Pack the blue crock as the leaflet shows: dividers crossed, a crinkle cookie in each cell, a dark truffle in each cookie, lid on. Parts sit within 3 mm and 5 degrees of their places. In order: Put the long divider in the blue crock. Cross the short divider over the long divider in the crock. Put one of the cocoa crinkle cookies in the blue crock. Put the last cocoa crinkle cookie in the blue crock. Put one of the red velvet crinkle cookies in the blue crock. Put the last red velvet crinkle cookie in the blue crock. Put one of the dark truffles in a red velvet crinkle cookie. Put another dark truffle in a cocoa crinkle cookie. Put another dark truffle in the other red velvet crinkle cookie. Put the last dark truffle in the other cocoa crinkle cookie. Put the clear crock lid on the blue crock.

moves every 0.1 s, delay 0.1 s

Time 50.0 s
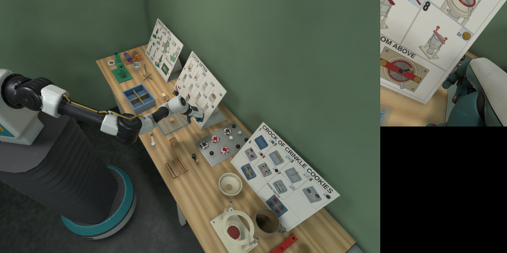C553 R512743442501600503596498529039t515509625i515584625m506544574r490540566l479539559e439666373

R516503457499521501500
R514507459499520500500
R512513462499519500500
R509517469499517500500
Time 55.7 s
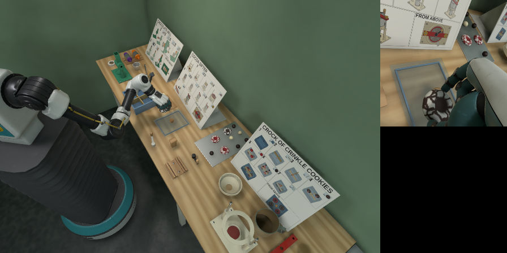C553 R457742470501600500595499469031t515514624i515576626m506545563r490543556l478542551e402707404

R449498534500501500500
R450499536500502500500
R451499536500502500500
R451499536501502501500
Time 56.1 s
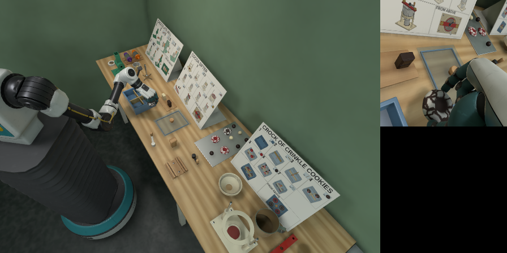C553 R440742483501600500594499467031t515514624i515576626m506545563r490543556l478542551e388710415

R451499535501502501500
R451499534501502500500
R451498533500502500500
R453498530500502500500
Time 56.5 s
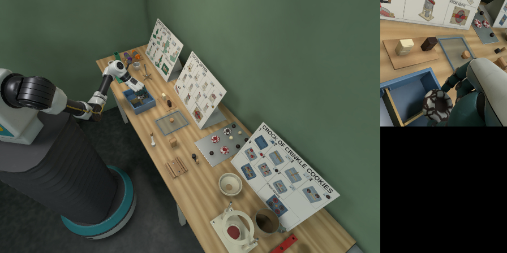C553 R419742499501600500593499464031t515514624i515576626m506545563r490543556l478542551e369706432

R458498526
R465499520501501500500
R472498516
R480498511501501501500
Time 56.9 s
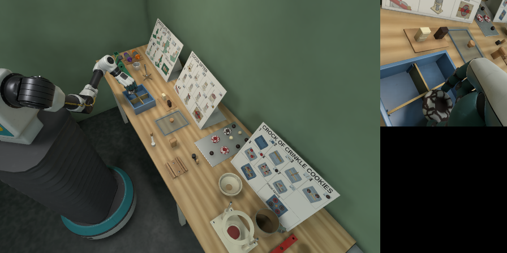C553 R406742507501600501593499463031t515514624i515576626m506545563r490543556l478542551e361702439

R489498505
hold
R499498499500500500500
hold
R499499499
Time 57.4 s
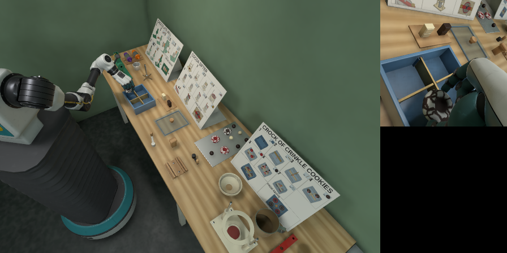C553 R402742510500600501592500462031t515514624i515576626m506545563r490543556l478542551e359700441

R500506498
R501513498
R502520498
R501524498
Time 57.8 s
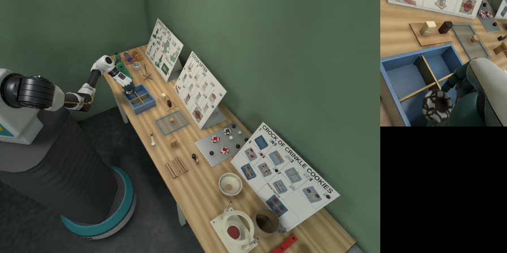C553 R403746509500600501593500462031t515514624i515576626m506545563r490543556l478542551e359700441

R500526499
R499524499500500499500
R499520499
R498516499
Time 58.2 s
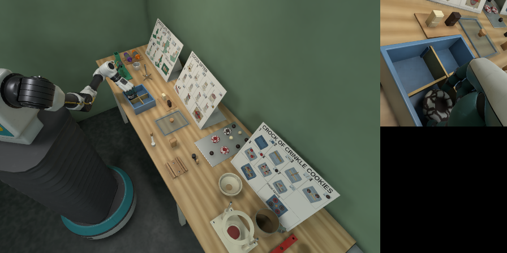C553 R403756509501600500592499462031t515514624i515576626m506545563r490543556l478542551e360700441

R499512499
R499508500
R499505499
R499503500
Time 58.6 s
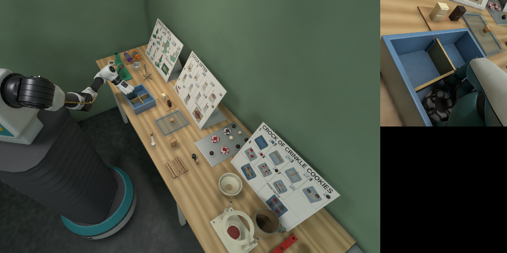C553 R403761509501600501592499462031t515514624i515576626m506545563r490543556l478542551e360700441

hold
hold
hold
Rt500507499i501493499
Rt500502500i500498500
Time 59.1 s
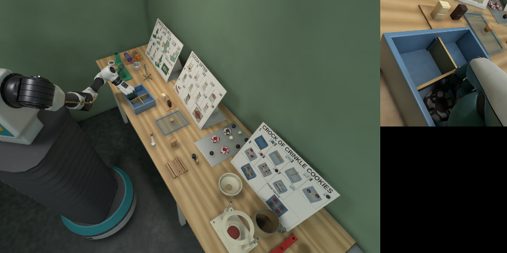C553 R403762509501600501593499462031t515514624i515576626m506545563r490543556l478542551e360700441

Rt500499500i500501500
Rt500497500i500502500
hold
hold
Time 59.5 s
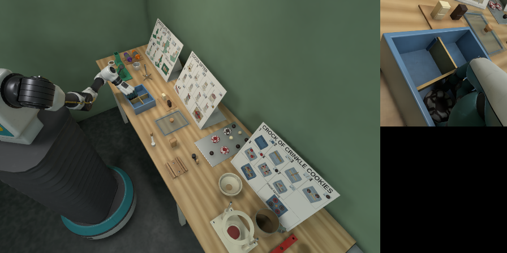C553 R403762509501600501593499462033t514513624i515578626m506545563r490543556l478542551e360700441

R498497499
R498495499
R498492499t501498500
R499487500
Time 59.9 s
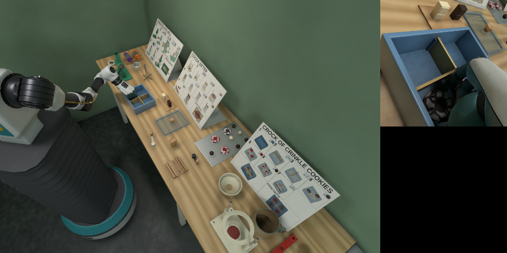C553 R403762509501600501592499462034t514513624i515578626m506545563r490543556l478542551e360700441

R499481500
R499472499t501497500
R499465499
R499461499t500501500i500502500m500499502r500499502l500499501
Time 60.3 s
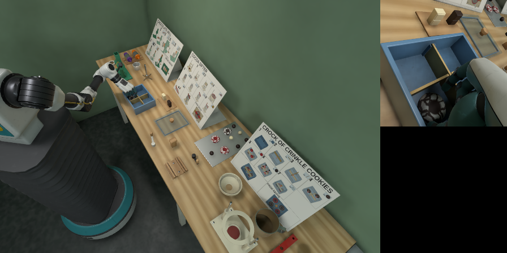C553 R403755509501600501593500462035t515512624i515578626m506545563r490543556l478542551e360701440

R500463499t500503500m500499506r500498504l501499504
R500475499i500501500m500498507r500497505l501497504
Rt500502500m500499507r500499506l501499505
Rm500500505
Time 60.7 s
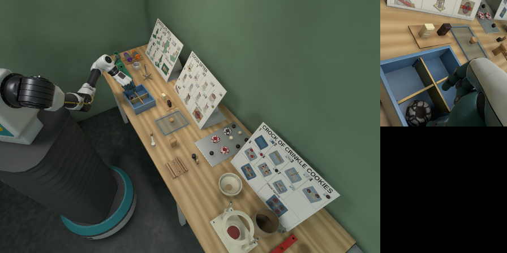C553 R403742509501600501593500462034t515513624i515580626m506543568r490541559l478540554e359700441

Rm500501504r500501504l500500503
Rr500500502
Rr500500502l500500502
Rr500499501
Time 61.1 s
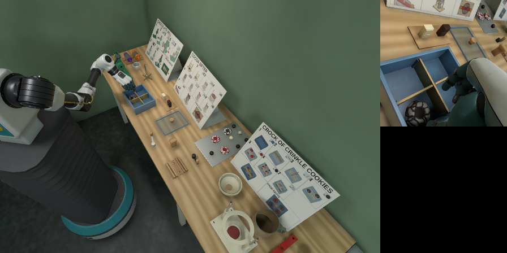C553 R403742509501600501593499462033t515513624i515580626m506544574r490541565l478539559e359700441

R499499499r500499501
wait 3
B499499500
B498494499
R500498498 B495488498
B492481496
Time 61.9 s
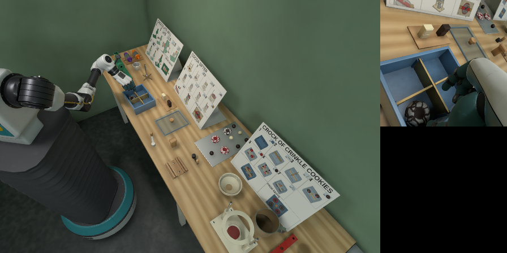C553 R404742508501600501592499462033t515513624i515580626m506544574r490540566l478539559e361700439

B490475495
B488470494
B486466494
B484462493
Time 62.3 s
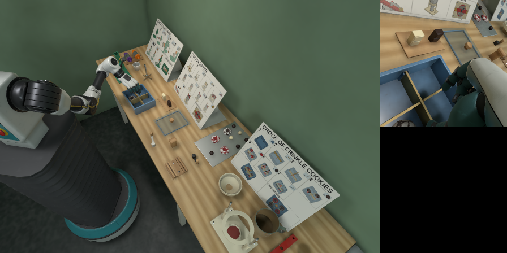C553 R415742502501600501592499461033t515513624i515580626m506544574r490540566l478539559e370701434

B483459492
B482457491
B481455491
B481455492
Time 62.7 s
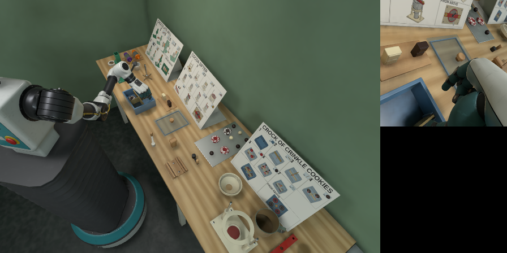C553 R433742490501600501591499459033t515513624i515580626m506544574r490540566l478539559e387700423

B482456492
B483458492
B483461492
B485464493
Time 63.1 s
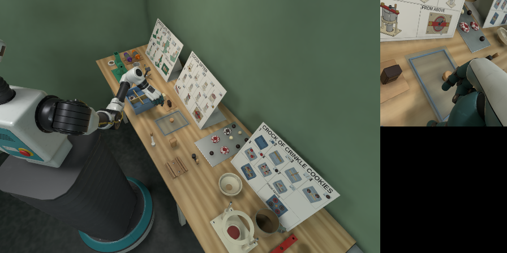C553 R453742476501600501590500456033t515513624i515580626m506544574r490540566l478539559e405700411

B487468494
B489473495
B491479496
B494486497
